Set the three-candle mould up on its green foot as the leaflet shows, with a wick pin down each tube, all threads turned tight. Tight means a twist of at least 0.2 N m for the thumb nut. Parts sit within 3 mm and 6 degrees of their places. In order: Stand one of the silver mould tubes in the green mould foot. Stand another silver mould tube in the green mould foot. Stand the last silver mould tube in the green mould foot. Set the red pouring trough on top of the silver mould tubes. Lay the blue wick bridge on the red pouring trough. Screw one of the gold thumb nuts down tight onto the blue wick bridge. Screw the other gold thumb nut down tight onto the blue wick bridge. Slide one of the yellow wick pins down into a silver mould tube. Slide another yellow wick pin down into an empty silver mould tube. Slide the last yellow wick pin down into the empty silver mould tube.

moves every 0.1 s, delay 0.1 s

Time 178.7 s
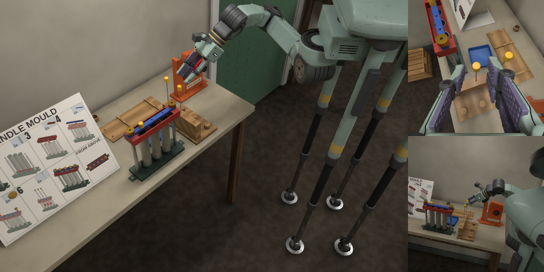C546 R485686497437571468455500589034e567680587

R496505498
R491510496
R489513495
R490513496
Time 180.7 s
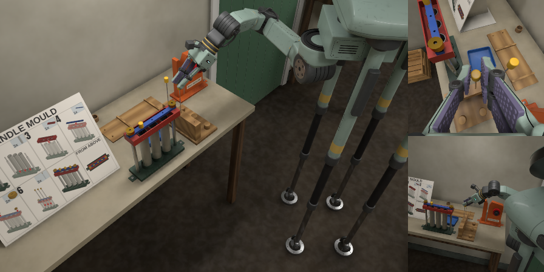C546 R480690495437571468455500589015e562682585

R500458500e491476496
R500452500e489473494
R498450498
R491452493500501500500
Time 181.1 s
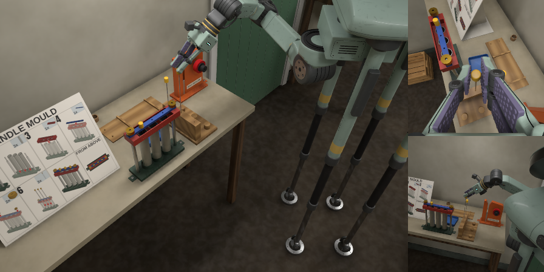C546 R480671494437571468455500589015e559672584

R483456487500503500500
R473463481500504501500
R466469479500505501500
R463472476500505501500
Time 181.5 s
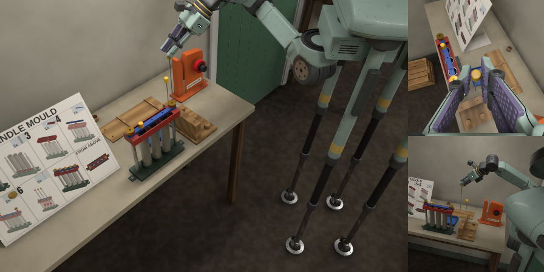C546 R471654488436571471458500591015e550657577

R464474472500505501500
R472476467500505502500
R479476461500505502500e470480461
R491480457500505502500e464495458
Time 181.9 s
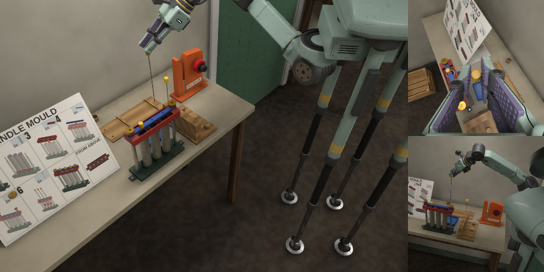C546 R457641473434571476466500594015e535641558

R500485454500505501500e466498458
R507496460500504501500e480494468
R509504468e489494479
R507511481500501500500
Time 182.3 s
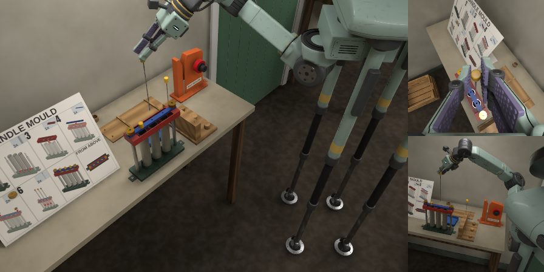C546 R459638458432570480471499596015e526640546

R503514492
R501510499
hold
hold
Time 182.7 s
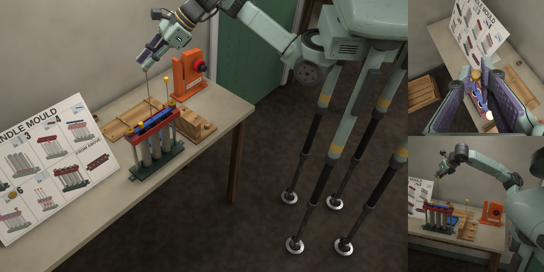C546 R460642454432570480472499596015e524640544

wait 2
R499502502
R499503503
R500504502
R501504500
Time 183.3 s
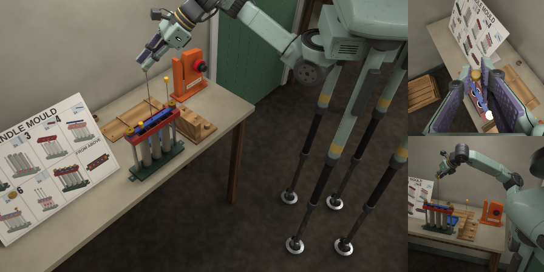C546 R460643455432571480472499596015e524641544

R500505500
R500504500
hold
hold
